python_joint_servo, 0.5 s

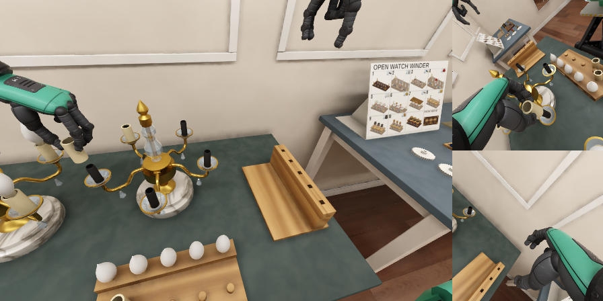R joints 137 63 -92 86 97 -86 13, 535 -331 465, 1 0 -100, 98 20 1, 66, tips 15 6 124, 24 87 125, 6 87 125, -10 40 66, -21 39 59. L joints 93 53 -66 82 119 -91 -61, 516 210 277, -1 -3 -100, 10 99 -3, 20, tips 15 -29 124, 24 -64 126, 6 -64 125, -10 -42 56, -22 -42 51. Torso joints 221. Base. Head -14 32. Camera 154 -22 520, 73 -21 -65, -24 -97 4
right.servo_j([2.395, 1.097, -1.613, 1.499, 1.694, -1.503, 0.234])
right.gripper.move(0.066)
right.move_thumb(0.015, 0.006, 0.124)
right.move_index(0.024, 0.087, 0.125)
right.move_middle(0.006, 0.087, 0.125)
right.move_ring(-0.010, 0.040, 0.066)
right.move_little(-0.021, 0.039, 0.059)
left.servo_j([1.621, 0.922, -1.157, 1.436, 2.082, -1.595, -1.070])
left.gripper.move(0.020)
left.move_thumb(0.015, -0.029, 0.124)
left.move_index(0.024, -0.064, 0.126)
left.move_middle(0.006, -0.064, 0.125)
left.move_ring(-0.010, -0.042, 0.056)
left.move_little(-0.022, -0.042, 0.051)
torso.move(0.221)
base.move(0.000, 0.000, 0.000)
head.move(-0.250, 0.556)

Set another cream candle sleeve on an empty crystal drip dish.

right.move_middle(0.006, 0.088, 0.125)
right.move_little(-0.021, 0.039, 0.060)
left.servo_j([1.606, 0.926, -1.160, 1.446, 2.068, -1.574, -1.077])
left.gripper.move(0.005)
left.move_thumb(0.016, -0.037, 0.122)
left.move_index(0.023, -0.058, 0.124)
left.move_middle(0.006, -0.062, 0.124)
left.move_ring(-0.010, -0.043, 0.056)
left.move_little(-0.021, -0.042, 0.051)
